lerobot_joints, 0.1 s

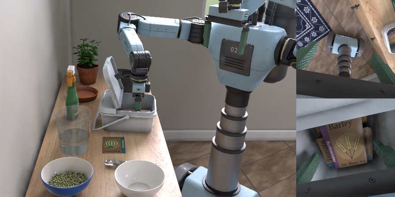R joints 98 51 -109 109 -89 77 -73, 424 -245 74, -1 0 -100, -76 -65 1, 109. L joints 131 20 -100 80 127 -102 60, 422 86 406, 0 0 -100, 0 -100 0, 110. Torso joints 234. Camera 1393 537 678, -73 -55 -41, -62 78 6
{"right_j1.pos": 97.6, "right_j2.pos": 51.0, "right_j3.pos": -108.9, "right_j4.pos": 108.9, "right_j5.pos": -89.2, "right_j6.pos": 76.5, "right_j7.pos": -73.2, "right_grip.pos": 99, "left_j1.pos": 131.2, "left_j2.pos": 20.4, "left_j3.pos": -99.7, "left_j4.pos": 79.9, "left_j5.pos": 127.1, "left_j6.pos": -101.9, "left_j7.pos": 60.3, "left_grip.pos": 100, "t1.pos": 234.5}

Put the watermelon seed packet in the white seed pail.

{"right_j1.pos": 102.0, "right_j2.pos": 49.8, "right_j3.pos": -105.8, "right_j4.pos": 108.7, "right_j5.pos": -84.8, "right_j6.pos": 82.2, "right_j7.pos": -69.8, "right_grip.pos": 99, "left_j1.pos": 131.2, "left_j2.pos": 20.4, "left_j3.pos": -99.7, "left_j4.pos": 79.9, "left_j5.pos": 127.1, "left_j6.pos": -101.9, "left_j7.pos": 60.3, "left_grip.pos": 100, "t1.pos": 234.5}
